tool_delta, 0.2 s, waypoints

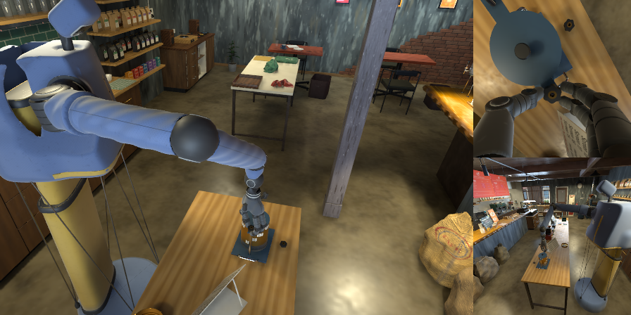R 93 956 946, 1 100 0, 60 -1 -80, 27, tips 0 -25 177, 15 24 178, -15 24 178. Base. Camera 1146, 2 53 85, 100 -3 0

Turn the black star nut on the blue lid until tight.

R500499500500500505496t500500500i500496500m500496501 B500500500
